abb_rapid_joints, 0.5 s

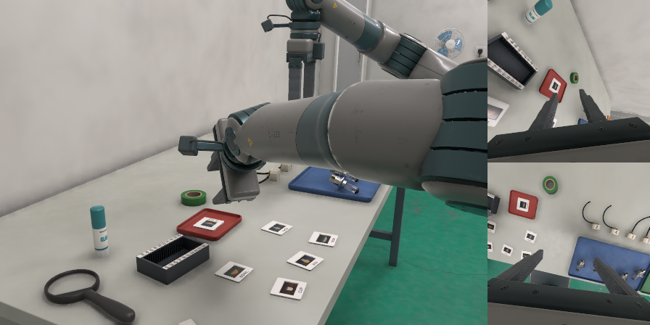R joints 114 24 -82 72 -73 113 -126, 649 -155 1016, 0 0 -100, 0 -100 0, 128. L joints -56 136 55 100 124 -22 76, 742 134 925, 52 -65 -56, 35 -44 83, 54. Torso joints 451. Camera 426 851 1207, 33 -90 -29, -94 -34 0
T_ROB_R: MoveAbsJ [114.3,23.8,-82.0,72.2,-73.1,113.0,-126.5], vmax, fine, tool0;
T_ROB_R: g_MoveTo 128.0;
T_ROB_L: MoveAbsJ [-55.9,136.1,55.3,99.8,124.2,-21.9,75.7], vmax, fine, tool0;
T_ROB_L: g_MoveTo 53.9;
Set_torso [451.2];

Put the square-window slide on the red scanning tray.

T_ROB_L: MoveAbsJ [-53.8,134.8,56.9,99.5,125.8,-25.6,75.1], vmax, fine, tool0;
